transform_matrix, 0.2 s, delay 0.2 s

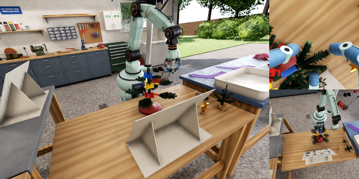R 392 106 265, -7 13 -99, 95 32 -3, 53, tips 0 -35 146, 30 17 146, -30 17 146. Base. Camera 1040 -512 537, -82 38 -43, 45 89 -8
matrix: -0.314 0.946 -0.073 0.392 0.937 0.322 0.133 0.106 0.150 -0.027 -0.988 0.265; gripper: 0.053; thumb: 0.000 -0.035 0.146; index: 0.030 0.017 0.146; middle: -0.030 0.017 0.146
base: 0.000 0.000 0.000

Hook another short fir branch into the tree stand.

matrix: -0.736 0.669 -0.104 0.341 0.649 0.741 0.171 0.046 0.191 0.058 -0.980 0.317; gripper: 0.038; thumb: 0.000 -0.027 0.144; index: 0.020 0.012 0.143; middle: -0.020 0.012 0.143
